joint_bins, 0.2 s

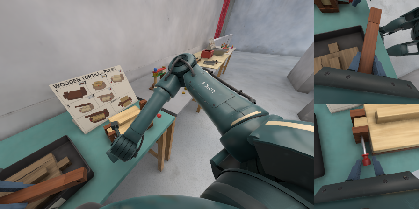R joints 102 16 -126 123 -135 72 108, 423 -52 44, 60 1 -80, 21 -97 15, 33. L joints 29 61 -23 117 101 -91 123, 363 227 115, -9 -55 -83, -99 16 0, 34. Torso joints 350. Base. Head -31 37. Camera 104 -45 493, 68 -42 -60, -52 -85 0

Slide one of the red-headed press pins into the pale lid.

126 128 127 125 126 127 127 76 128 128 128 128 128 128 128 53 128 128 128 128 128 128
